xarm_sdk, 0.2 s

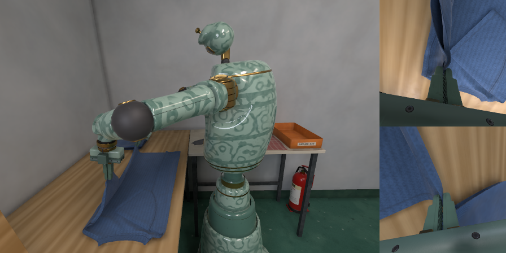R 643 -143 878, 49 11 -86, 84 19 51, 4. L 469 345 968, 13 3 -99, -97 -22 -14, 3. Base. Camera -11 852 1357, 25 -92 -31, -97 -25 -4
right.set_servo_cartesian([642.9, -142.5, 878.3, 149.6, 0.0, 102.5])
right.set_gripper_position(31)
left.set_servo_cartesian([468.7, 345.2, 968.2, -172.1, 0.1, -77.0])
left.set_gripper_position(23)
base.move(0.0, 0.0, 0.0)

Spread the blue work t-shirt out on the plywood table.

right.set_servo_cartesian([655.0, -139.9, 878.7, 149.5, 0.0, 102.5])
right.set_gripper_position(46)
left.set_servo_cartesian([468.2, 344.8, 968.6, -172.0, 0.1, -77.1])
left.set_gripper_position(41)
base.move(-12.0, -2.9, 0.0)
